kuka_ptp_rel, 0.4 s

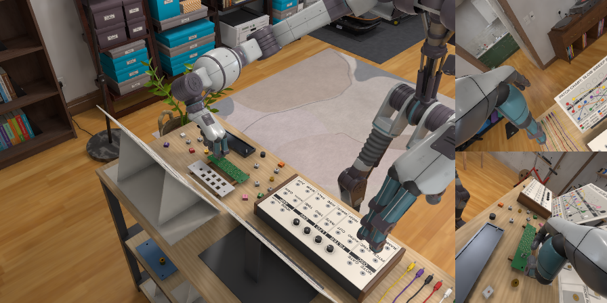R joints 59 37 -44 76 89 -83 -74, 715 -220 49, 0 0 -100, -10 99 0, 6, tips 25 39 133, 27 77 135, 8 55 93. L joints 99 64 -60 88 73 -80 20, 771 487 483, 0 0 -100, -100 0 0, 119, tips 22 14 152, 30 -130 154, 6 -130 154. Torso joints 534. Base. Camera 1186 668 936, -38 -65 -66, -86 52 -1

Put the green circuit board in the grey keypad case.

R: PTP_REL {A1 -1.92, A2 -0.59, A3 -0.47, A4 -0.72, A5 -1.10, A6 1.62, A7 -1.09}
R: GRIP(6.4)
L: PTP_REL {A1 0.01, A2 -0.05, A3 -0.01, A4 -0.05, A5 -0.02, A6 0.00, A7 -0.01}
